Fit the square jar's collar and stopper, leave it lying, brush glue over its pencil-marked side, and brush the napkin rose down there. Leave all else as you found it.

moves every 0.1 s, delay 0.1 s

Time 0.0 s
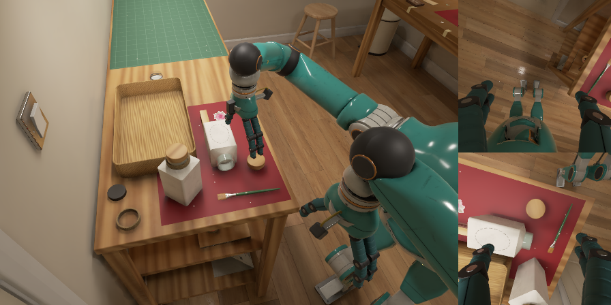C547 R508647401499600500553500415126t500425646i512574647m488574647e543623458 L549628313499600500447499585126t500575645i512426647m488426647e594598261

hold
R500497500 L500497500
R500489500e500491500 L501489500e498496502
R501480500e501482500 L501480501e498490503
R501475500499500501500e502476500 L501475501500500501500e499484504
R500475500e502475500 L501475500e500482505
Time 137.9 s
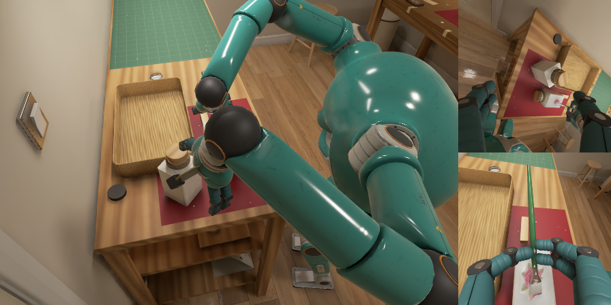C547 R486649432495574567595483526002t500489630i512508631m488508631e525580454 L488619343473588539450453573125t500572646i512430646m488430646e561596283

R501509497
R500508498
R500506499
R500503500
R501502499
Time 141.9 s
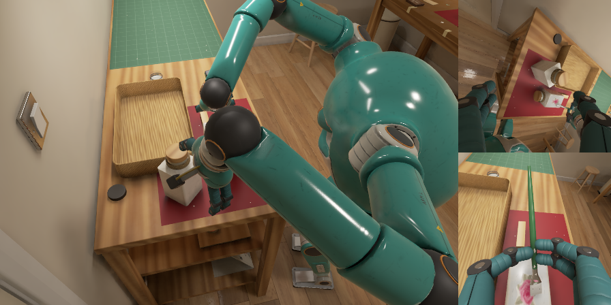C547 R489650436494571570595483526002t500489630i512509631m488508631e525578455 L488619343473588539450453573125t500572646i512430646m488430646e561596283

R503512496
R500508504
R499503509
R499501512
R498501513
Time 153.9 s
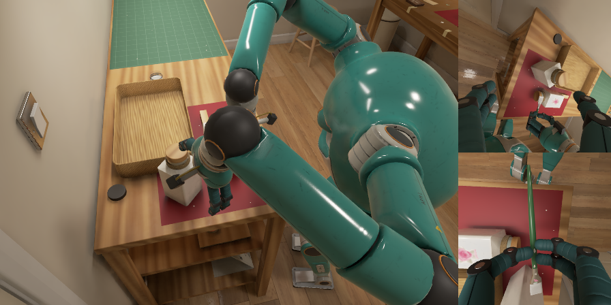C547 R511653385506600501531499405002t500489630i512508631m488508631e531572451 L488619343473588539450453573125t500572646i512430646m488430646e561596283

R502533487499509504500
R500537494
R500536499
R500536501500500500500
R501535500
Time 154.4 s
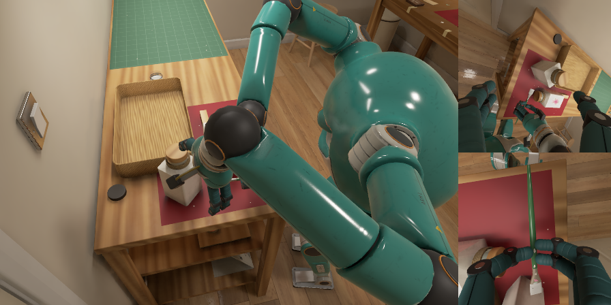C547 R512670378500600500517500402002t500489630i512508631m488508631e531577442 L487619343473588539450453573125t500572646i512430646m488430646e561596283

R501531500e499512488
R500525500
R499516500
R500510500
R500505500
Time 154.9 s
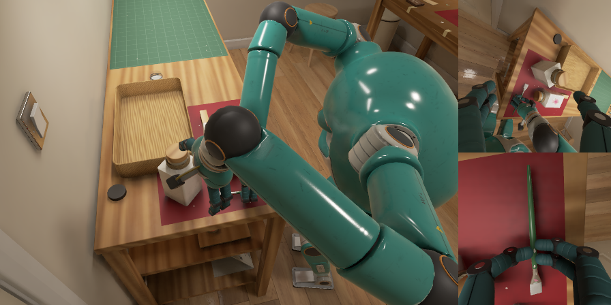C547 R512685378501600500517500402002t500489630i512508631m488508631e529584437 L488619343473588539450453573125t500572646i512430646m488430646e561596283

R500503500
R500503501
hold
hold
hold
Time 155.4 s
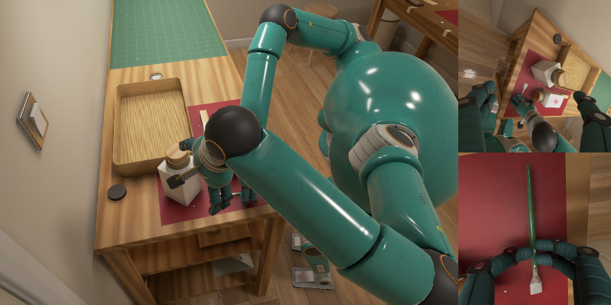C547 R512686378500600500517500401002t500489630i512508630m488508631e529585437 L488619343473588539450453573125t500572646i512430646m488430646e561596283

Rm500489493
hold
hold
R500502500t500508495i500493496m500494497
R500500500t500500501i500499500m500499500
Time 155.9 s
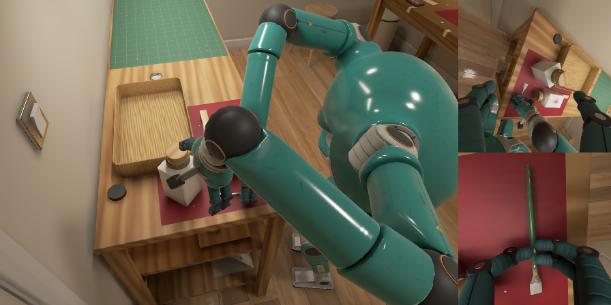C547 R512686378500600500517500401002t500489630i512508630m488508631e529585437 L488619343473588539450453573125t500572646i512430647m488430646e561596283

Rt500498500i500501500m500501500
Rt500497500i500503500m500503500
Rt500496499i500504500m500504500
R500499501t500492500i500509500m500509500
R500493500t500489500i500512500m500513500
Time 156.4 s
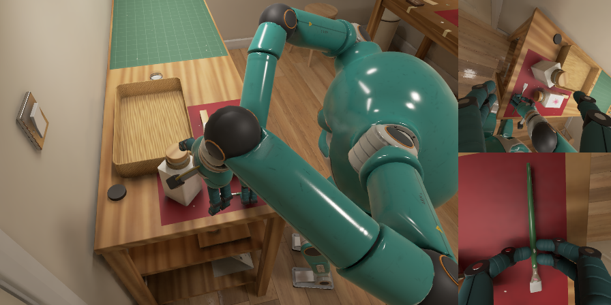C547 R512686378500600500517500402008t500486630i512511630m488510631e529585437 L488619343473588539450453573125t500572646i512430647m488430646e561596283

R500486500t500492500
R500478500m500506500
R500471500
R500465500
R500461500
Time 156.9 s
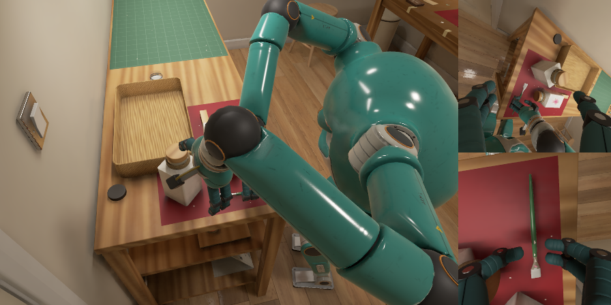C547 R512677378500600500517500402030t500476630i512522631m488523631e531580439 L488619343473588539450453573125t500572646i512430646m488430646e561596283

R502459503
R505459506
R509459510
R512461512
R510469511
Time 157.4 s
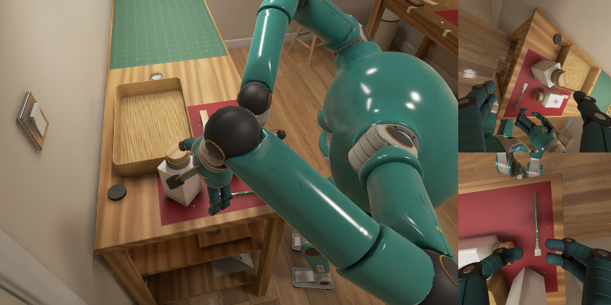C547 R514655381500600500517500402030t500476630i512523631m488523631e536568446 L487619343473588539450453573125t500572646i512430647m488430646e561596283

R508478508
R505487505
R502493503
hold
hold
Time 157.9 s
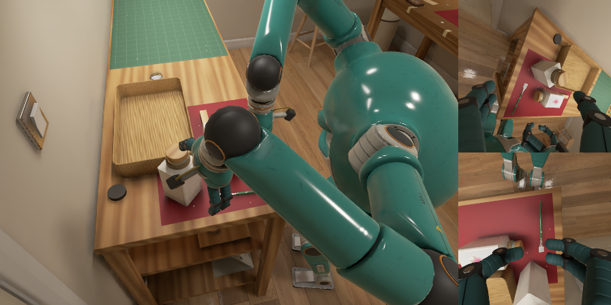C547 R518644385500600500517500402030t500476630i512523631m488523631e539561452 L488619343473588539450453573125t500572646i512430647m488430646e561596283

R500500500
hold
hold
hold
hold
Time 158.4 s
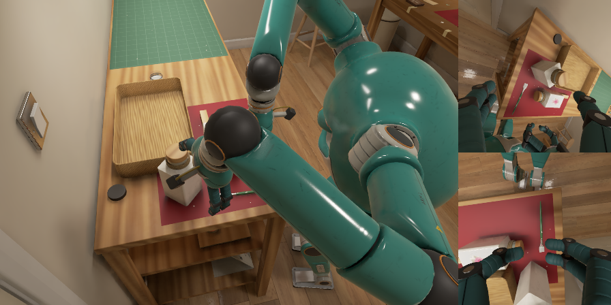C547 R518644385500600500517500402030t500476630i512523631m488523631e539561452 L488619343473588539450453573125t500572646i512430646m488430646e561596283

hold
hold
hold
hold
hold
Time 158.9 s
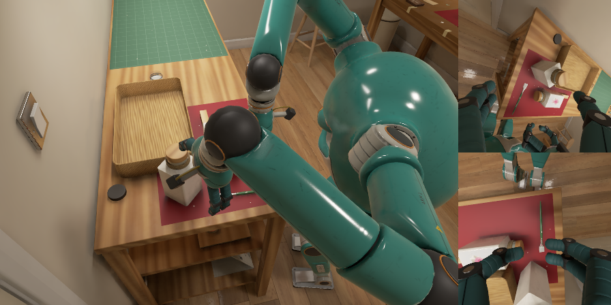C547 R518644385500600500517500402030t500476630i512523631m488523631e539561452 L488619343473588539450453573125t500572646i512430646m488430646e561596283

hold
hold
hold
hold
hold
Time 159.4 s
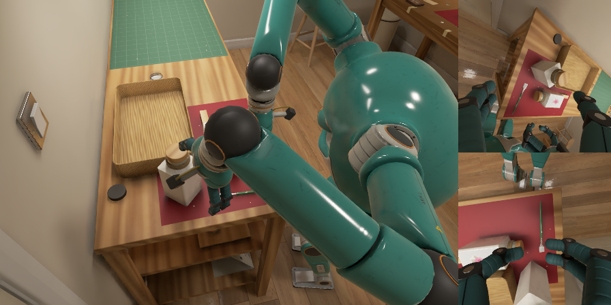C547 R518644385500600500517500402030t500476630i512523631m488523631e539561452 L488619343473588539450453573125t500572646i512430646m488430646e561596283

done
